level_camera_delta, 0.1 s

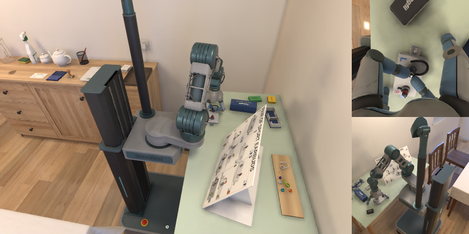R 179 846 1003, 0 100 0, 73 0 -68, 9, tips 0 -14 127, 97 0 156, 0 14 128, -98 0 156. Base. Camera 864, -3 66 75, 100 5 0

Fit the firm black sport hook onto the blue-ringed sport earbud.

R500498500500500500491t500503497i500500500m500494494r501500500 B500500500
